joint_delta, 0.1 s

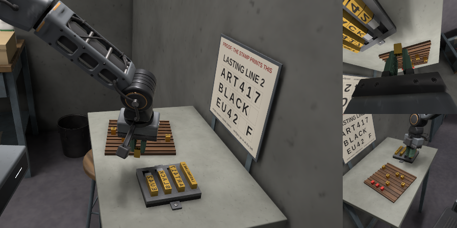R joints -7 24 106 24 50 -92, 502 115 944, 1 32 -95, -99 11 3, 15. Torso joints 477. Camera 512 -533 1369, 9 89 -45, 99 -6 8

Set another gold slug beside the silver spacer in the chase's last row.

R527526465515546376485
